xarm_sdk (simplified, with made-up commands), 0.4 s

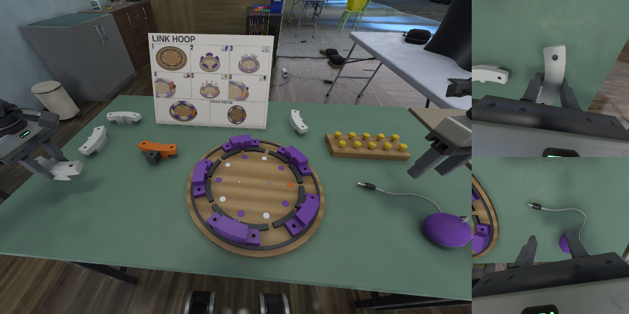R 360 -390 132, 0 -1 -100, 15 -99 1, 54. L 379 447 88, 0 1 -100, -99 11 0, 35. Base. Head 2 47. Camera 120 2 418, 68 2 -73, 3 -100 0
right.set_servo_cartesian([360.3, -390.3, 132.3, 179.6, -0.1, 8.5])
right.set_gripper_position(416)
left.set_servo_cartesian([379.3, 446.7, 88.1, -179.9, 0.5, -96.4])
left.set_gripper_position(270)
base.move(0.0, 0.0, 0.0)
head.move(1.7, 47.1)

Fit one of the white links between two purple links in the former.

right.set_servo_cartesian([360.1, -390.6, 132.0, 179.6, -0.1, 8.5])
left.set_servo_cartesian([372.8, 324.8, 88.9, -180.0, -0.2, -113.1])
left.set_gripper_position(195)
base.move(-0.2, 0.0, 0.0)
head.move(1.6, 47.1)
